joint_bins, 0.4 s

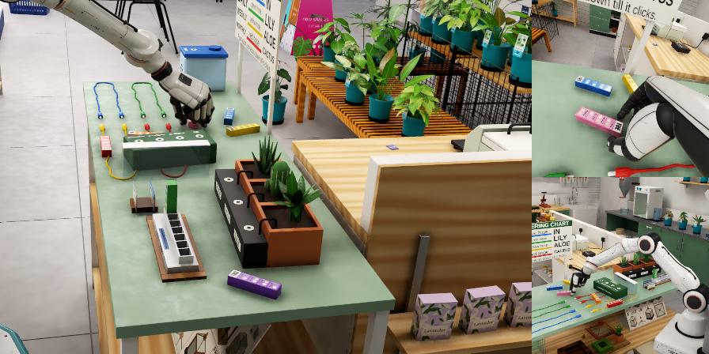R joints -1 46 79 -45 23 77, 871 7 23, 22 25 -94, 75 -66 0, 23, tips 21 35 176, 21 98 178, 9 61 105, -14 57 94, -30 56 85. Torso joints 505. Base. Camera -147 -1754 773, 54 73 -41, 82 -57 7

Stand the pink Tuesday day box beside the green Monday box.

128 128 128 128 128 128 26 128 132 128 128 122 128 128 128 128 128 128 128 128 128 128 128 128 128 128
